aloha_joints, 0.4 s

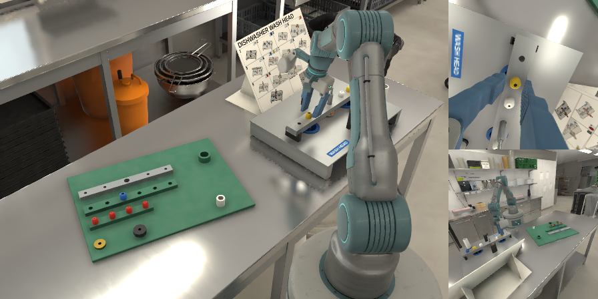R joints 24 41 85 7 49 42, 634 -242 146, 12 5 -99, 93 33 13, 33. Torso joints 278. Base. Camera -420 552 1041, 70 -32 -64, -42 -91 1
[0.416, 0.719, 1.478, 0.120, 0.853, 0.737, 0.37, 0.278, 0.000, 0.000, 0.000]

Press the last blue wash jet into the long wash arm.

[0.311, 0.636, 1.570, 0.108, 0.837, 0.848, 0.37, 0.278, 0.000, 0.000, 0.000]
